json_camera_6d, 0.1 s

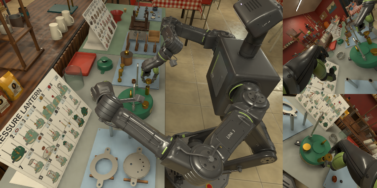R 36 -71 986, -5 71 71, -100 2 -9, 15, tips 16 26 124, 15 67 126, 7 44 65, -11 43 58, -22 40 53. L -135 21 765, -15 40 90, 27 90 -35, 28, tips 16 -17 107, 16 -76 108, 6 -44 74, -10 -40 66, -21 -39 59. Base. Camera 808, 5 -71 -71
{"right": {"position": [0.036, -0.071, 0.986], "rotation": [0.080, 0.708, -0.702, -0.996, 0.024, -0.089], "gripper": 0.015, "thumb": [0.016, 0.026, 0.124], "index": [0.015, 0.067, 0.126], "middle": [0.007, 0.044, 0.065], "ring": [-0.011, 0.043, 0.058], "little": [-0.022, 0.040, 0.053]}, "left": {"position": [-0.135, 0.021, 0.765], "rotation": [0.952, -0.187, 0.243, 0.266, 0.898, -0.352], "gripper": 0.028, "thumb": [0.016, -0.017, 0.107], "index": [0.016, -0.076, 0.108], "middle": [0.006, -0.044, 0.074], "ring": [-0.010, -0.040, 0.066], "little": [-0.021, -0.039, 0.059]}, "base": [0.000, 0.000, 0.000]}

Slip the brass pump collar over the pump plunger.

{"right": {"position": [0.036, -0.068, 0.988], "rotation": [0.081, 0.708, -0.702, -0.996, 0.025, -0.090], "gripper": 0.001, "thumb": [0.017, 0.032, 0.123], "index": [0.016, 0.061, 0.124], "middle": [0.007, 0.044, 0.065], "ring": [-0.010, 0.042, 0.058], "little": [-0.022, 0.040, 0.053]}, "left": {"position": [-0.135, 0.021, 0.765], "rotation": [0.952, -0.186, 0.243, 0.266, 0.897, -0.353], "gripper": 0.028, "thumb": [0.016, -0.017, 0.107], "index": [0.016, -0.076, 0.108], "middle": [0.006, -0.044, 0.074], "ring": [-0.010, -0.040, 0.066], "little": [-0.022, -0.039, 0.060]}, "base": [0.000, 0.000, 0.000]}
